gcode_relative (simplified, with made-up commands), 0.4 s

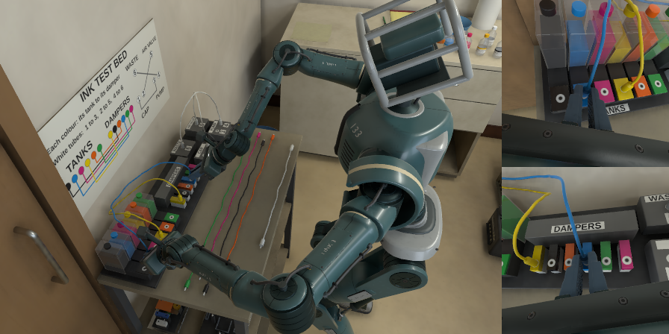R 594 43 66, 71 13 -69, 17 -98 0, 10. L 593 352 67, 67 -24 -70, -34 -94 0, 10. Base. Camera 142 836 986, 22 -67 -71, -96 -28 -3

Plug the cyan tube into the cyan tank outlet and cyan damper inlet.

T1 G91 G1 X0.6 Y-0.2 Z-14.2 A0.0 B0.0 C0.0 S0.0
T2 G91 G1 X0.0 Y-0.3 Z-13.2 A0.0 B0.0 C0.0 S0.0
